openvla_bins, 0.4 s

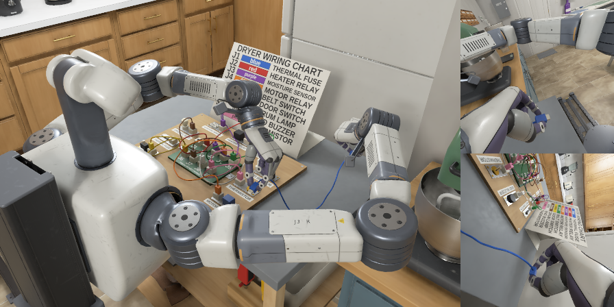R 349 -6 1140, 44 46 77, -66 -42 63, 3, tips 15 34 124, 16 60 125, 7 45 63, -10 42 56, -22 42 51. L 62 73 989, -20 92 33, -73 -36 58, 3, tips 16 -34 124, 16 -60 125, 6 -45 64, -10 -43 57, -22 -41 52. Base. Camera 789, -2 -82 -57

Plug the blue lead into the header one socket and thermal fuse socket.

76 111 120 99 110 155 0 128 128 128 128 128 128 128 128 128 128 129 128 128 129 127 88 89 178 159 146 104 1 128 128 128 128 128 128 128 128 127 128 128 128 128 128 128 128 128 128
